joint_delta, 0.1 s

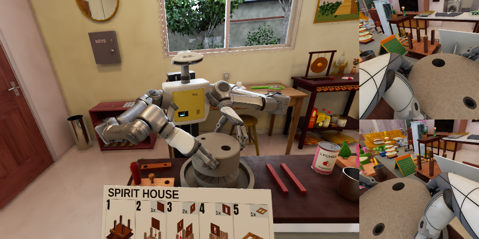R joints 68 52 -41 80 -80 63 -152, 686 -82 194, -23 58 -78, 93 36 -1, 104, tips 7 -23 128, 15 124 129, 2 118 134, -11 107 131. L joints 78 45 -57 128 49 -103 130, 627 32 190, 26 -42 -87, -85 -52 0, 104, tips 8 15 131, 16 -119 131, 3 -111 135, -11 -106 131. Torso joints 638. Base. Camera 1190 -240 570, -90 14 -41, 19 98 -7

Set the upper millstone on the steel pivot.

R507498498517500500507500t501521508i509484508m505492502r500500500 L523487490485509498508495t502453504i507529508m503511501r500500500 B500500500
